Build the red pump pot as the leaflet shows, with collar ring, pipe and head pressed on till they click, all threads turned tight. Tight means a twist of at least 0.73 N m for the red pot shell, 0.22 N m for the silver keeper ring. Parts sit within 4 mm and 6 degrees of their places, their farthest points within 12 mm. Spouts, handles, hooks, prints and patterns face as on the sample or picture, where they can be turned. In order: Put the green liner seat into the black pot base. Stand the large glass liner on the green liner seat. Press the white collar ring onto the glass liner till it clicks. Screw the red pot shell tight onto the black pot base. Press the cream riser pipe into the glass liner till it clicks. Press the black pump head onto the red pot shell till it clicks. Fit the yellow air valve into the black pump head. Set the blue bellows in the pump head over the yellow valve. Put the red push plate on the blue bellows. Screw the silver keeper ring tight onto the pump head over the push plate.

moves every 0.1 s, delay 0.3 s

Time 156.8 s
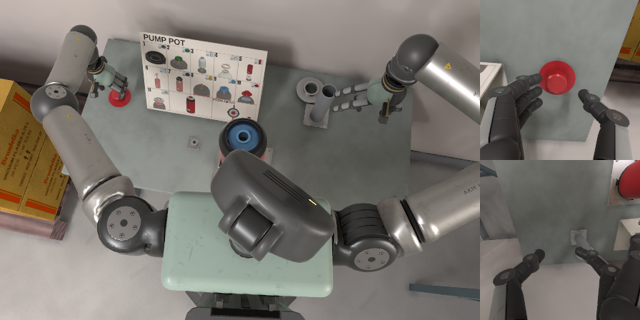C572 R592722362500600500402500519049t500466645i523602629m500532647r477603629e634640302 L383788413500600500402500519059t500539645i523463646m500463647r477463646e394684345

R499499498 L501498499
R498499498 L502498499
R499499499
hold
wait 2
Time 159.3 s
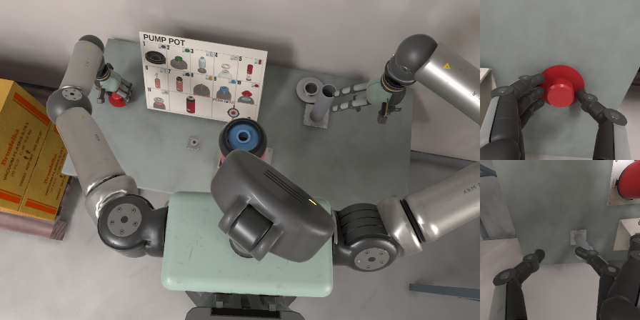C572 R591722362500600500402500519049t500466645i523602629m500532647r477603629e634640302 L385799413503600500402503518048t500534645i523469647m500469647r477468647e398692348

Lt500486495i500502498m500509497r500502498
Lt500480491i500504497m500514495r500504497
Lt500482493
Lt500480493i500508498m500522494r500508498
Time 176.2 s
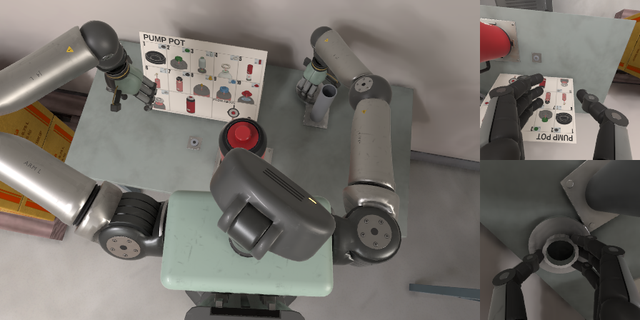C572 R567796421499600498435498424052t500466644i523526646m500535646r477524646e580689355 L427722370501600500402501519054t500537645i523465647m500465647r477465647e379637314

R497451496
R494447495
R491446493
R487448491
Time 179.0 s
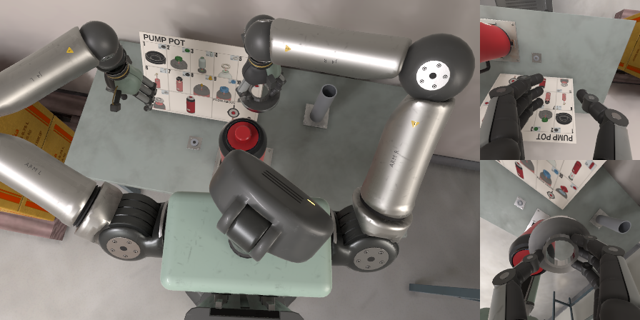C572 R512707367503600502583497556051t500466644i523526646m500535646r477524646e574612324 L427722370501600500402501519054t500537645i523465647m500465647r477465647e380638315

R487500469499470500500
R490504476500478500500
R494507486500486501500
R498507494500492501500
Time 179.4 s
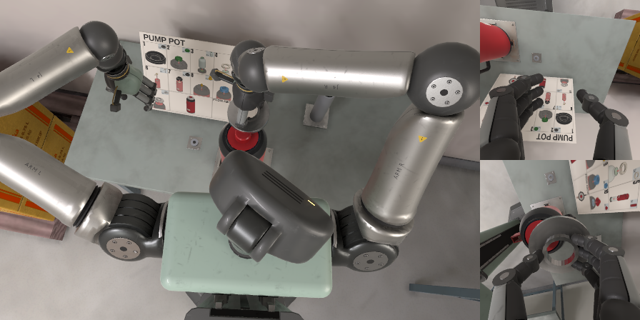C572 R505705351501600502529497596051t500466644i523526646m500535646r477524646e572607317 L427722370501600500402501519054t500537645i523465647m500465647r477465647e380638315

R501504497
hold
hold
hold
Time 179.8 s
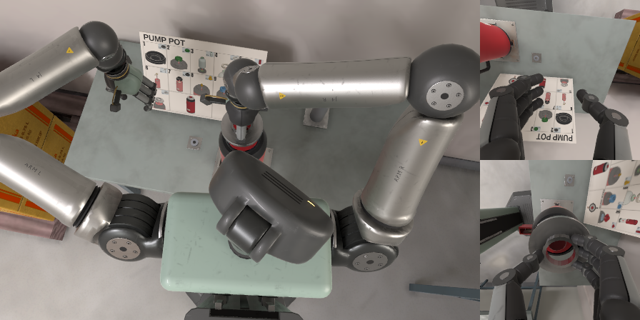C572 R502707344500600503505497600051t500466644i523526646m500535646r477524646e571606316 L427722370501600500402501519054t500537645i523465647m500465647r477465647e380638315

R502503497499500500500
R503508496
R503515496499500501500
R503519495
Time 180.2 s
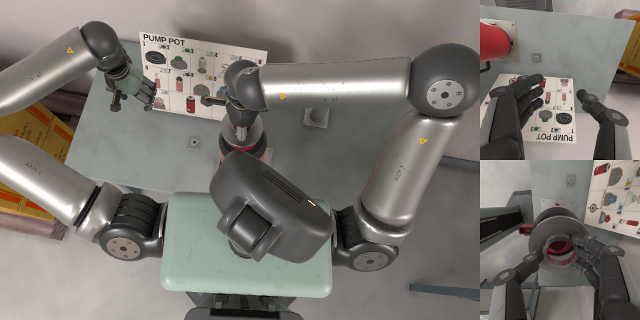C572 R502708344500600503505497600051t500466644i523526646m500535646r477524646e571606317 L427722370501600500402501519054t500537645i523465647m500465647r477465647e380638315

R503519496
R502516498
R501511499
R501508499
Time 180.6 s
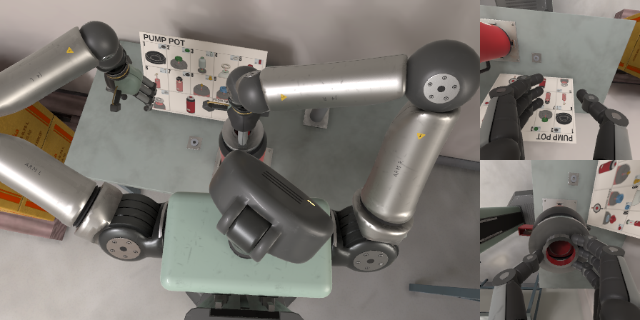C572 R503714342499600501505499600051t500466644i523526646m500535646r477524646e572608320 L427722370501600500402501519054t500537645i523465647m500465647r477465647e380638315

R501506499
R501506498
hold
R501504499
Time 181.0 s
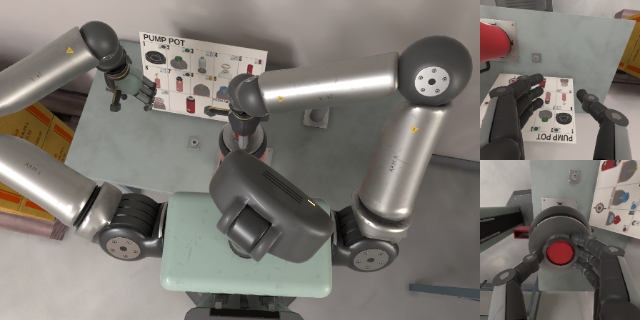C572 R503719342499600501505499600051t500466644i523526646m500535646r477524646e570611323 L427722370501600500402501519054t500537645i523465647m500465647r477465647e380638315

Ri500481494r500486496
hold
R501504499501501500500
R501504499501506500500
R501504499501513500500
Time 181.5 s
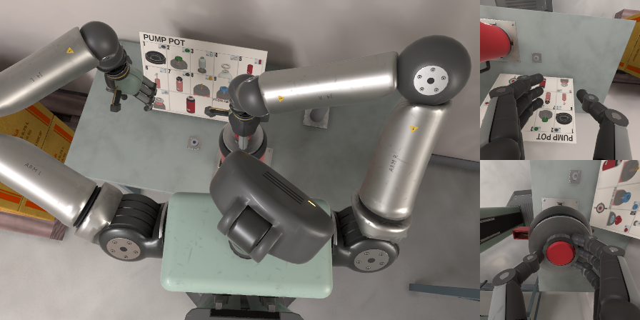C572 R503720342499600501505500600051t500467644i523527646m500535646r477524646e570611324 L427722370501600501402501519054t500537645i523465647m500465647r477465647e380638315

R501504499501525500500e498503504
R501504499501535500500e498504505
R501504499501544500500e499506508
R501503499501549500500e499508510
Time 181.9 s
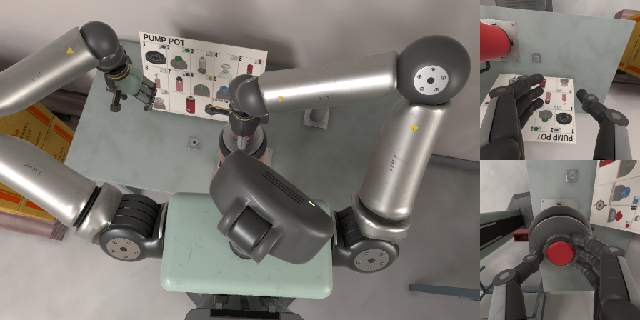C572 R503720342499600501512499599051t500467644i523527646m500535646r477524646e571611324 L427722370501600501402501519054t500537645i523465647m500465647r477465647e380638315

R501503499501551500500
R501503499501552500500
R501503499501552500500e498508508
R502503499500552500500
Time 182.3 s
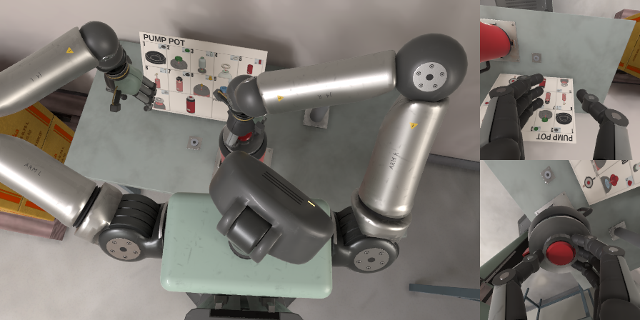C572 R503720342500600501569499572051t500467644i523527646m500535646r477524646e571613327 L427722370501600501402501519054t500537645i523465647m500465647r477465647e380638315

R502503499500551500500
R502503499500551500500
R502503499500552500500e498508508
R502503499500552500500
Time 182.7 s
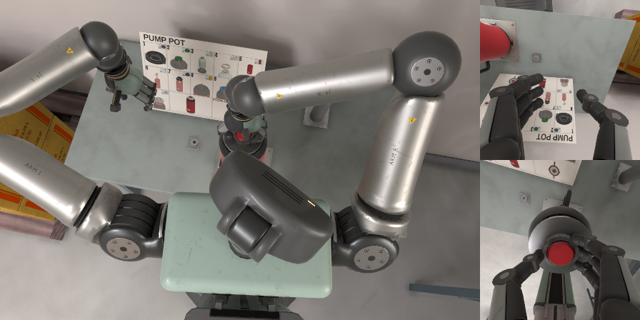C572 R502720342501600501600499504051t500467644i523526646m500535646r477524646e572617330 L427722370501600501402501519054t500537645i523465647m500465647r477465647e380638315

R502503498501551500500
R503503498500552500500
R503503498500552500500
R503503498500551500500e501509508
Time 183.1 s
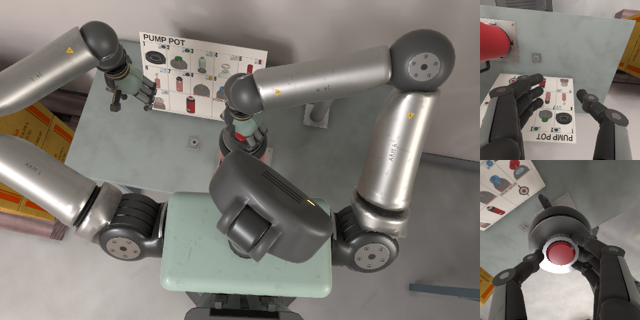C572 R502720343501600500581499441051t500467644i523526646m500535646r477524646e572620333 L427722370501600500402501519054t500537645i523465647m500465647r477465647e380638315

R503503498500551500500
R503503498500551500500
R503503498500552500500
R503503498500551500500e501509506
